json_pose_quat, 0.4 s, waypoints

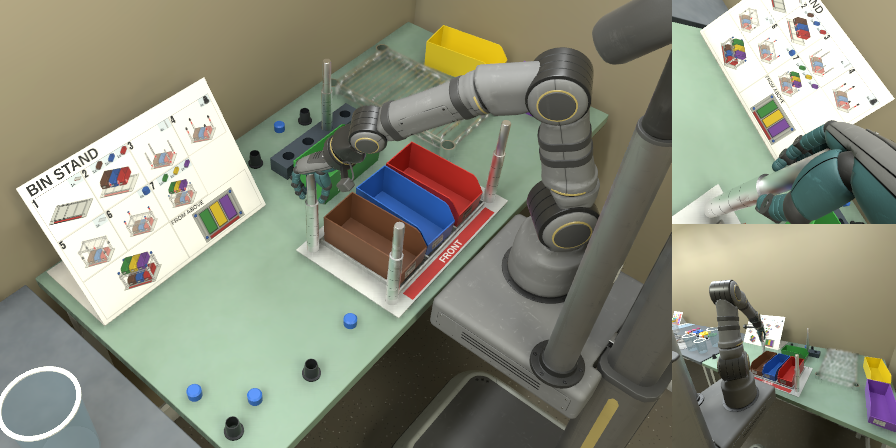R 457 193 167, -1 -1 -100, 96 29 -2, 25, tips 13 20 105, 18 58 106, 3 58 105. Base. Camera -201 884 1146, 44 -51 -74, -75 -66 1
{"arm": {"position": [0.457, 0.193, 0.167], "rotation": [0.001, -0.595, -0.804, 0.009], "gripper": 0.025, "thumb": [0.013, 0.020, 0.105], "index": [0.018, 0.058, 0.106], "middle": [0.003, 0.058, 0.105]}, "base": [0.000, 0.000, 0.000]}

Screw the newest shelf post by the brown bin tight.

{"arm": {"position": [0.460, 0.192, 0.170], "rotation": [0.000, -0.312, -0.950, 0.000], "index": [0.018, 0.059, 0.106], "middle": [0.004, 0.058, 0.105]}}
